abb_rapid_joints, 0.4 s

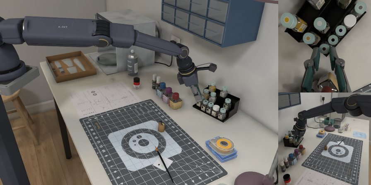R joints -21 89 37 30 -46 42 -148, 715 351 59, 36 22 -91, 21 -97 -16, 21. Camera 764 -583 614, -27 82 -51, 95 31 -1
MoveAbsJ [-21.2,89.5,36.8,29.6,-45.5,42.5,-147.6], vmax, fine, tool0;
g_MoveTo 20.9;

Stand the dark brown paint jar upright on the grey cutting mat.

MoveAbsJ [-16.4,78.0,34.9,46.2,-46.1,39.8,-141.8], vmax, fine, tool0;
g_MoveTo 11.3;
